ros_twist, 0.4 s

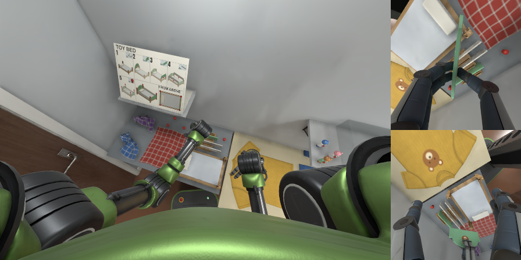R 269 -265 324, 0 1 -100, -67 74 0, 126, tips 0 -75 146, 12 74 147, -12 74 147. L 485 -37 224, -4 -2 -100, 92 38 -4, 0, tips 0 8 144, 12 -9 146, -12 -9 146. Base. Camera 96 -5 1066, 47 -3 -88, -6 -100 0

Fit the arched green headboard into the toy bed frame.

right_twist: {linear: {x: 0.000, y: 0.000, z: 0.000}, angular: {x: 0.00, y: 0.00, z: 0.00}}
right_gripper: {position: 0.126}
right_thumb: {thumb_x: 0.000, thumb_y: 0.000, thumb_z: 0.000}
right_index: {index_x: 0.000, index_y: 0.000, index_z: 0.000}
right_middle: {middle_x: 0.000, middle_y: 0.000, middle_z: 0.000}
left_twist: {linear: {x: -0.066, y: 0.082, z: -0.009}, angular: {x: -0.01, y: 0.02, z: 0.58}}
left_gripper: {position: 0.000}
left_thumb: {thumb_x: 0.000, thumb_y: 0.000, thumb_z: 0.000}
left_index: {index_x: 0.000, index_y: 0.000, index_z: 0.000}
left_middle: {middle_x: 0.000, middle_y: 0.000, middle_z: 0.000}
cmd_vel: {linear: {x: 0.000, y: 0.000}, angular: {z: 0.000}}
